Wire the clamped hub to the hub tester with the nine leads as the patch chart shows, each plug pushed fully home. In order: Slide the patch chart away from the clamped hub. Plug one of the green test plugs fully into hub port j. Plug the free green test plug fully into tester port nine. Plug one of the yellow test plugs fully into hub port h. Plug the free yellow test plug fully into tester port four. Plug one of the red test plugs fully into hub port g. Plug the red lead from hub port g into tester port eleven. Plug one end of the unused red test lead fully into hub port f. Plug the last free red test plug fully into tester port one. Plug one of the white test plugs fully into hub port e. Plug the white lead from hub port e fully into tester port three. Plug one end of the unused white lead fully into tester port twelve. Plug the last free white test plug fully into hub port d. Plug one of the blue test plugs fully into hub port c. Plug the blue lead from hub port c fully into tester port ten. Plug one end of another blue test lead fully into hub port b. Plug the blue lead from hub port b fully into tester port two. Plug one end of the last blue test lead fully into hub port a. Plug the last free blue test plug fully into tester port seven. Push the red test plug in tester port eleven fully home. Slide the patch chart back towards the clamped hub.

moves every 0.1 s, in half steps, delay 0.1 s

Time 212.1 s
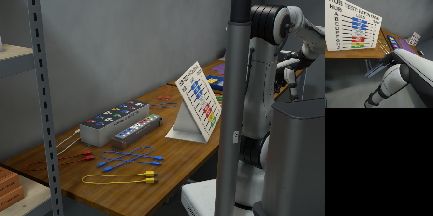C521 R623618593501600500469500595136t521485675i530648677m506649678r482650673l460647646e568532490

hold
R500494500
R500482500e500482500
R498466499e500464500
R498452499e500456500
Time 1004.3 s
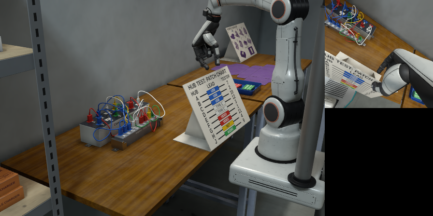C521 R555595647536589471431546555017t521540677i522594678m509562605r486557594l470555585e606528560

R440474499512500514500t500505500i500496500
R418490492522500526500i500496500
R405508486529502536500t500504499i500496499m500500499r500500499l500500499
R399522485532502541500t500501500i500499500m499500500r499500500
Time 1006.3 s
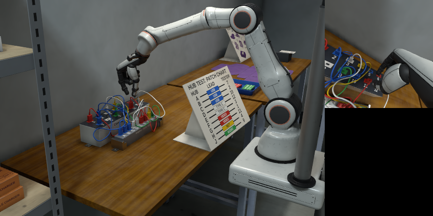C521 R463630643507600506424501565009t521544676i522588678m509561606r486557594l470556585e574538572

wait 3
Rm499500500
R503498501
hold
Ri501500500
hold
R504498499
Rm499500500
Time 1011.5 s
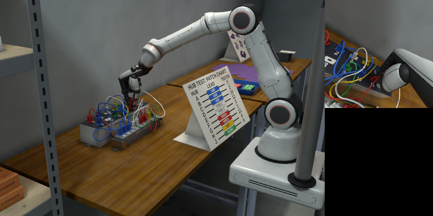C521 R463641642501600504424498565000t520549676i523575678m509564589r486560580l469560572e573538573

R506526498500500500500i509456477
R506528498t507544480i509456476
Rt507544481
hold
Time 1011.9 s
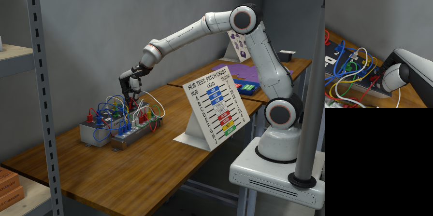C521 R463641642500600504424497565000t520549676i523574679m509564589r485561579l469560572e574538573

hold
R506522498t506539485i508461481
R506514498t505533488i506467485
R506506498t505529490i506470487
R506500498t504527491i505472488
Rt504525492i505473489
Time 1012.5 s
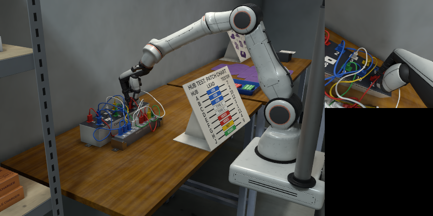C521 R463640642500600504424498565000t520549676i523575679m509564589r485561579l469560572e574538573

R506500498t504524492i505475490
Rt504523493i505476491
Rt503522493i504476491
R504500499t503521493i502477491
Rt501514495i495484493m500499504r500499502l501499502
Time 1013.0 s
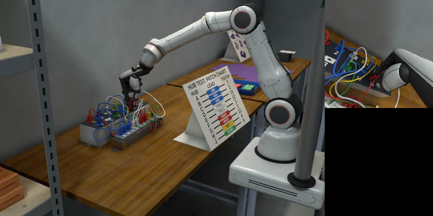C521 R463641641500600504424498565000t518550676i523576679m509564589r485561579l469560572e574538573

R507496503t504503499i499506500m500496507r500498505l502497507
Rt503495500i498513499m500499511r501495510l501498507
R504498502t502493500i497514499m500499508r500497511l500498505
R502498499t501493500i498511499
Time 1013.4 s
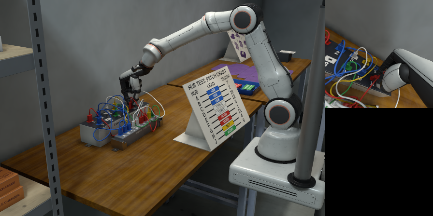C521 R464640642501600504424498565007t521546676i522586678m509562600r486556589l469557579e574538573

R502498499i499504500m500500503r500501504l500500502
R502494499t500499500m500500503l501500502
R503492501t500501500m500500503r500500501l501500502
R504488502i500499500m500500503l500500502
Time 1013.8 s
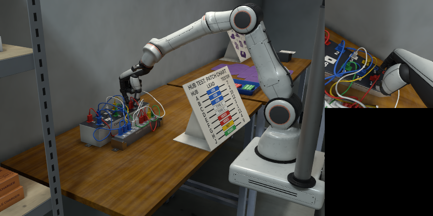C521 R463640642501600504424498565012t521543676i521591678m509562603r486557593l470556582e574537573

R504480502l500500502
R504470502
R504460502l501499501
R504444502l501499501
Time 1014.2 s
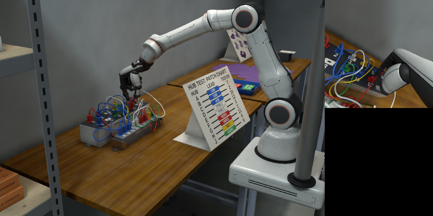C521 R464634642501600504424498565011t521543676i522590678m509562605r486557594l469556584e576536572

R501428502
R503428501
R502440499
R502464499
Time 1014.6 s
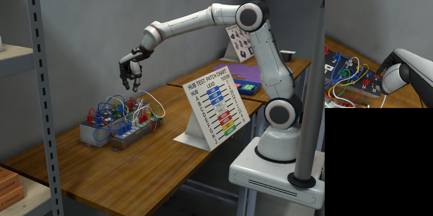C521 R464619642500600504424498565011t521543676i522590678m509562605r486557594l470556584e579535570

R502488499
hold
hold
R518476502t500496500i500503500
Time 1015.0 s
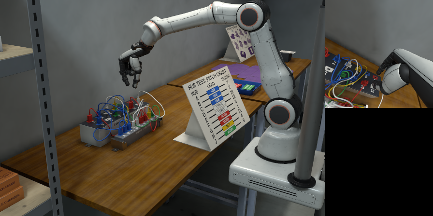C521 R464618642501600504424498565011t521543676i522590678m509562605r486557594l470556584e579535570

R537450505t500493500i500506500
R557428506
R573426509498500497500
R593442511491500489500
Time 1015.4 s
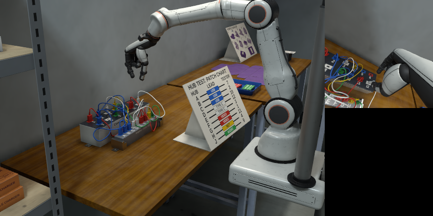C521 R475605644501600504424498565021t521537676i522595678m509562605r486557594l470556584e589531566

R611464513486500485500
R621478514483500482500
R627480515482498480500
R626480513482498480500
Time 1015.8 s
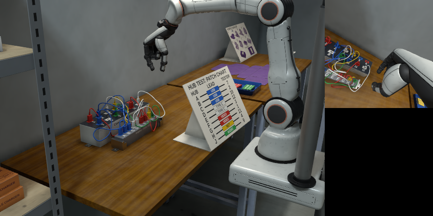C521 R500599646512599493424513564021t521537676i522596678m509562605r486557594l470556584e598529563

R629480514482500480500
R626480513482500480500
R624482514481498479500
R627480515481498479500
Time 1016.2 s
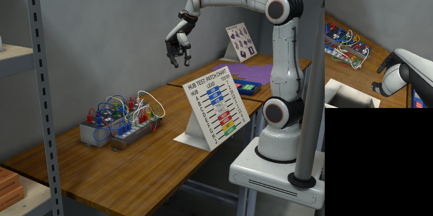C521 R528595648524595481427530561021t521537676i522596678m509562605r486557594l470556584e603528561

R621484514482500480500
R611494509485500481500
R593506503487498484500
R562520495492498488500
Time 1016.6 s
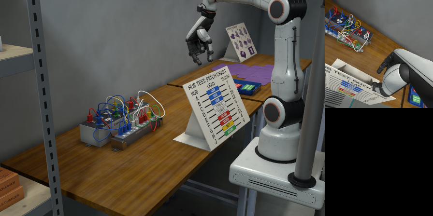C521 R552593649533590472430544557021t521537676i522596678m509562605r486557594l470556584e605528561

R531526492
R510518493
R503506498
R502502499499500498500
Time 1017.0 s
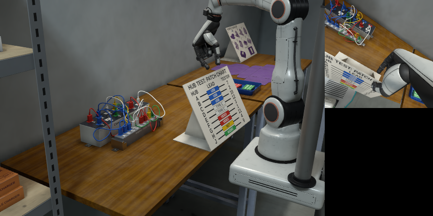C521 R556597648536589471431546556021t521537676i522596678m509562605r486557594l470556584e606528560

hold
hold
R503506498
R507514493
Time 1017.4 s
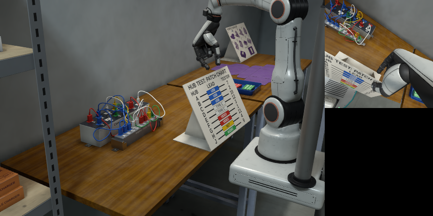C521 R557597648536588470432547556021t521537676i522596678m509562605r486557594l470556584e606528560

R511522491
R512528490
R514532488
R514530488
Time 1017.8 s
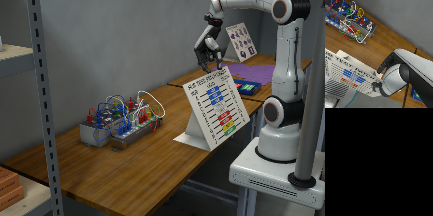C521 R559604646536588470432547556021t521537676i522596678m509562605r486557594l470556584e607528558

R511522491
R507516493
R505508497
hold
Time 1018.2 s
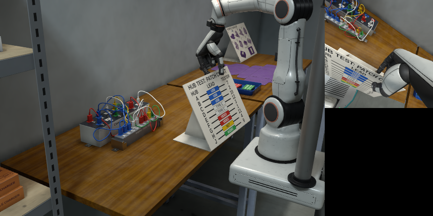C521 R561607644536588470432547556021t521537676i522596678m509562605r486557594l470556584e608527556

hold
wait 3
R499498498
hold
hold
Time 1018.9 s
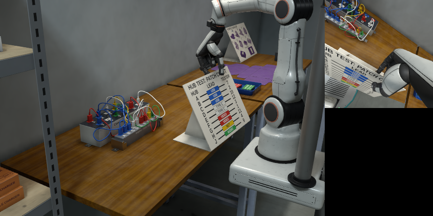C521 R561607644536588470432547556021t521537676i522596678m509562605r486557594l470556584e608527556

hold
Rt500505500i500495500
hold
Ri500495500
Rt500503500i500495500
Rt500503500i500495500
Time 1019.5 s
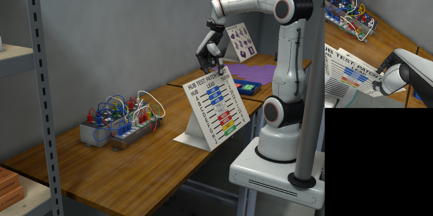C521 R561607644536588470432547556014t521541676i522591678m509562605r486557594l470556584e608527556

Rt500503500i500494500
Rt500503500i501494500
Rt500503500i501494500
Rt500503500i501494500
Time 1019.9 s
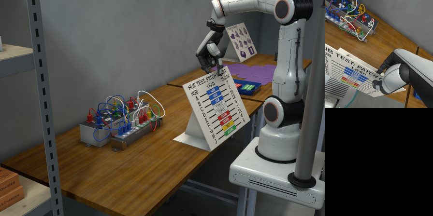C521 R561607644536588470432547556006t522545676i523583678m509562605r486557594l470556584e608527556

Rt499503500i500494500
Rt499504500i500494500
Rt500504500i500500499
R502500499t500504500
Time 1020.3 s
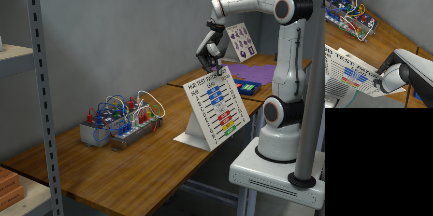C521 R560607644536588470432547556000t521549676i523577679m509562605r486557594l470556584e608527556

Rt500504500
Rt500504500
Rt500504500i500501500
Rt500504500
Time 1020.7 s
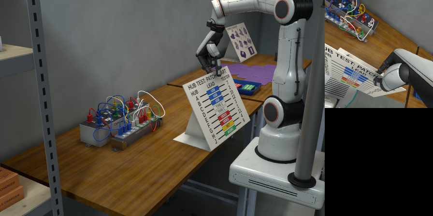C521 R561607644536588470432547556000t521554676i523580678m509562605r486557594l470556584e608527556

Rt500504500
Rt500504500
Rt500501499i500497499
Rt501505498i501493498m500500497r500501497l500500498
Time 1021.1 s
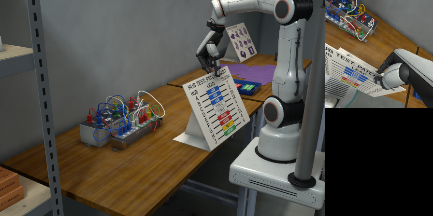C521 R561607644536588470432547556000t521558676i523581678m509562605r486557594l470556584e608527556

Rt501509497i502489497m500499495r500500496l501500496
Rt501509497r500500496l501501496
R502496499m500500495r500500496l501501496
Rm500500495r500500496l501501496
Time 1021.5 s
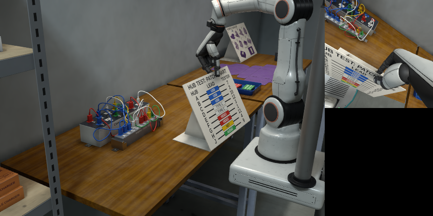C521 R561607644536588470432547556000t522559676i523579678m509561600r486557589l470556580e608527556

R500498500r500501496
R499500498m500500496r500501496l500501497
R499498498m500500496r500501496l500501497
hold
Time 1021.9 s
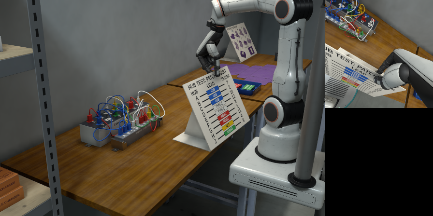C521 R560607644536588470432547556000t522559676i523579678m509562594r486558584l470558575e608527556

R502500499m500501496r500501497l500501497
R502500499
R502498499m500501497r499502498l500501498
hold
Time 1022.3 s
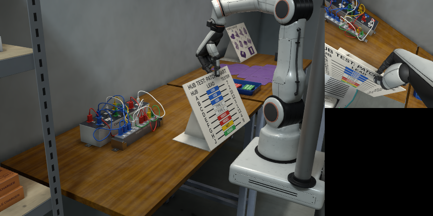C521 R561607644536588470432547556000t522559676i523579678m509563590r486559581l469559572e608527556

hold
Rm500501499r500502499
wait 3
R495498503500498500500
R487498509500494500500
R476498518500490500500
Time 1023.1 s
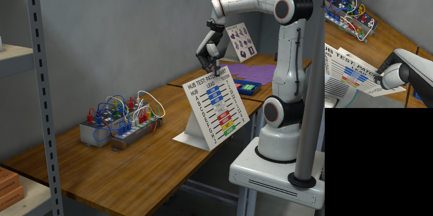C521 R560607645537588471431547555000t522559676i524579678m509564589r486561580l469559572e607528557

R468498524500488500500
R458498530500484500500
R451498535500480500500
R450500537501480502500
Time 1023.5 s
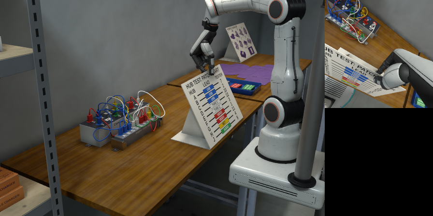C521 R552607651540588475426547547000t522559676i524579678m509564589r486561580l469559572e602529567

R452500536501480502500
R458498530501482502500
R464498526501486502500
R475498516501490502500
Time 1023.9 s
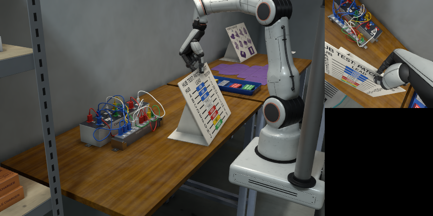C521 R542607659543588481420547536000t522559676i524579678m509564589r486561580l469559572e595532576

R485498510501494502500
R493496504
hold
hold
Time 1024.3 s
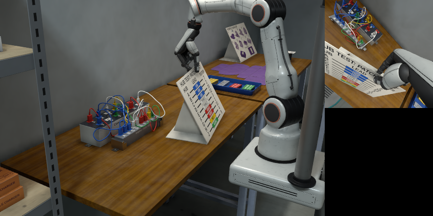C521 R538607661544588483418547533000t522559676i524579678m509564589r486561580l469559572e594533578

hold
hold
hold
R503498498
hold
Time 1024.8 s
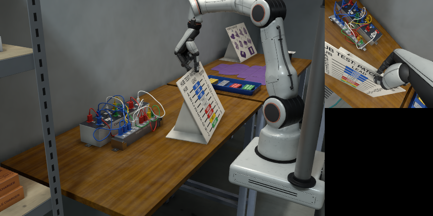C521 R539607661543589483418547533000t522559676i524579678m509564589r486561580l469559572e594533578

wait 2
Rt500504499i500495499
Rt499500500i500499500
Rt500499500i500501500
Rt500499500i500502500
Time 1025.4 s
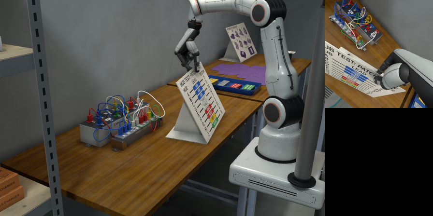C521 R539607661543589483418547533000t521558676i523579678m509564589r486561580l469559572e594533578

Rt500498500
Rt500497500i500502500
R500494500t500489500i499509499m500499506r500497504l501498505
R496488501t500488500i498511499r500496505l500498505
R491478501t500490501i499507500m499498511r500497509l501498508
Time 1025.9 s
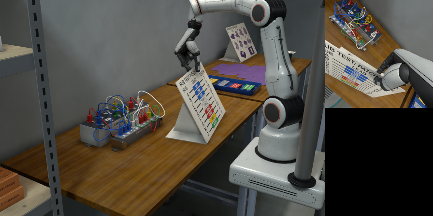C521 R539606661543588483418547533002t521551676i523586678m510563592r486559582l469558575e594533578

R486468504m499500506r500499507l501499506
R481456508500498500500t500498500m499502505r500500506l500500504
R478452507t500499500m500500503l500500502
R485466503i499499500m500500503r500500503l500500502
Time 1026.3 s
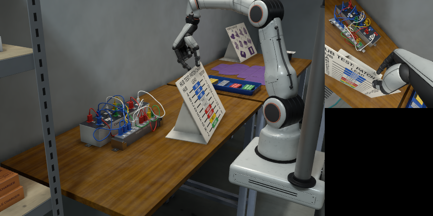C521 R535599663543589483418546533012t521544677i522591678m509563600r486557591l469556582e591534581

R496488501m500500503
Rm500500503r500500502l501500502
Rl501499501
R503498498t500498500i500502500m500499502
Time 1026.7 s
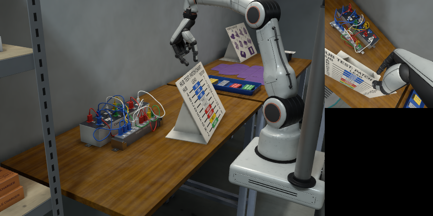C521 R533596663544588483418547532012t521543677i522591678m509562604r486557593l470556584e591535582

R503492498t500492500i500508500
R502486499t500487500i500513500m499500501
R502478499t500483500i500516500
R502472499m500501500
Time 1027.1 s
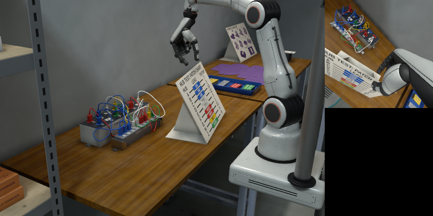C521 R533594663543588483418547532027t521533677i522601678m509562606r486557594l470555584e590535582

R502464499i499506500m501500500
R502460499
R501458497
R501458497
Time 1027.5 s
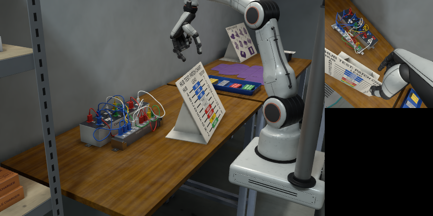C521 R533587664543589483418546533041t521523677i521609678m509562606r486557594l470555584e590536583

R502458499
R502460499
R503464498
R502468496
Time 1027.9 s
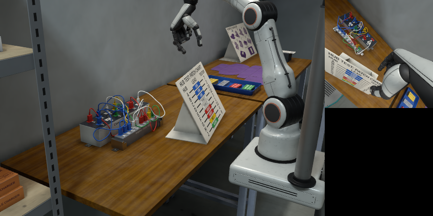C521 R533578663543589484418546533041t521523677i521609678m509562606r486557594l470555584e588537586

R502476499
R502486499
R502494499
hold
